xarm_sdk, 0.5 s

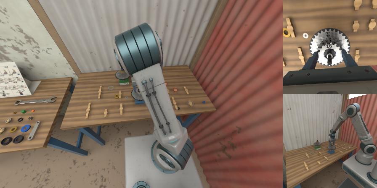R 490 92 139, 1 0 -100, 2 -100 0, 67. Base. Head -7 52. Camera -2 141 730, 61 -7 -79, -12 -99 0
arm.set_servo_cartesian([489.9, 92.2, 138.5, -179.9, -0.8, 0.9])
arm.set_gripper_position(519)
base.move(0.0, 0.0, 0.0)
head.move(-6.8, 52.3)

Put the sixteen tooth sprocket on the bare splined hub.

arm.set_servo_cartesian([489.8, 92.7, 131.9, -180.3, -0.9, 0.8])
arm.set_gripper_position(422)
